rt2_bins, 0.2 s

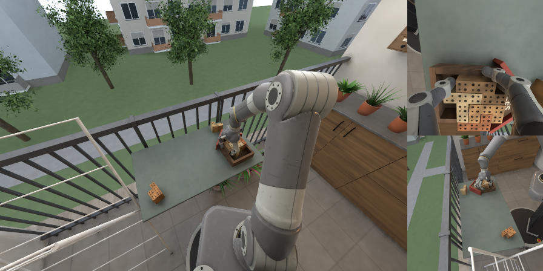R 559 93 80, -1 5 -100, 80 60 2, 92, tips 0 -56 176, 30 23 178, 0 59 178, -30 90 178. Base. Camera 17 169 806, 64 10 -76, 16 -99 0

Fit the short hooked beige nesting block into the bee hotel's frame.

0 128 128 131 128 128 128 102 128 128 128 128 128 128 128 128 128 128 128 128 128 128 128
